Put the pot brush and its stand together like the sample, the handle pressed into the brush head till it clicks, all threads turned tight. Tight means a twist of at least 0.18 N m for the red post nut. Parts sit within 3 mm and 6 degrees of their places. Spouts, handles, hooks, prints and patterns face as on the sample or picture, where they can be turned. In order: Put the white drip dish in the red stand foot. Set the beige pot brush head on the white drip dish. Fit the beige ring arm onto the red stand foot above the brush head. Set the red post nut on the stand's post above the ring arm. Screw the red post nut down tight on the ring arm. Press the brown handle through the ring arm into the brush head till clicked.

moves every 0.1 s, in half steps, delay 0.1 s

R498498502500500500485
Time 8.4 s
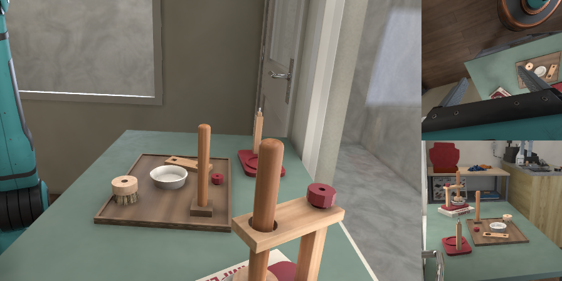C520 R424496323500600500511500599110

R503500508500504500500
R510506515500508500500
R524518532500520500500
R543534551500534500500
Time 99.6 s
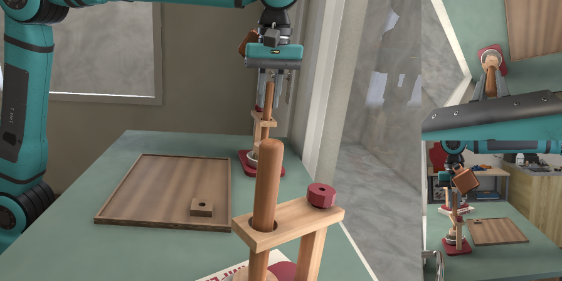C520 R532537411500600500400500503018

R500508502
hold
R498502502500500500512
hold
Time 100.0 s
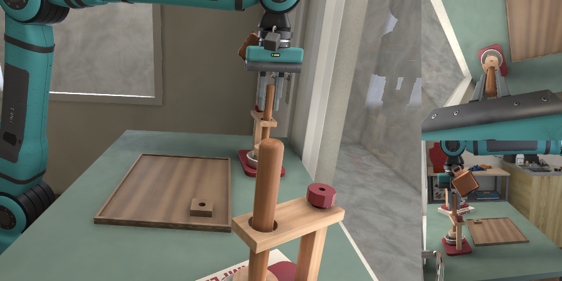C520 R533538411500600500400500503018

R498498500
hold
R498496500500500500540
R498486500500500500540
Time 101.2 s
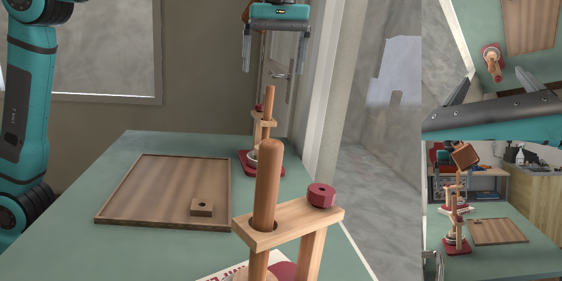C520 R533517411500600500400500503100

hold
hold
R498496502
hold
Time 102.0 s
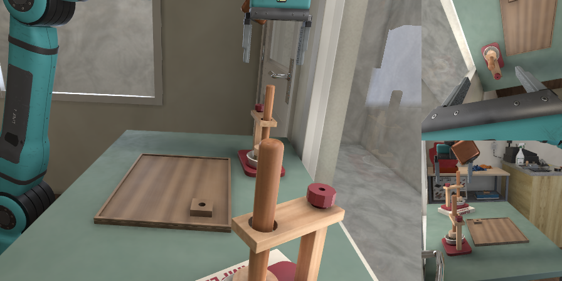C520 R533513411500600500400500503100

hold
hold
hold
hold
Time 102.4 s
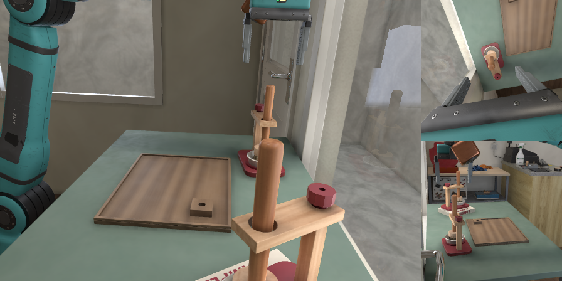C520 R533513411500600500400500503100

done
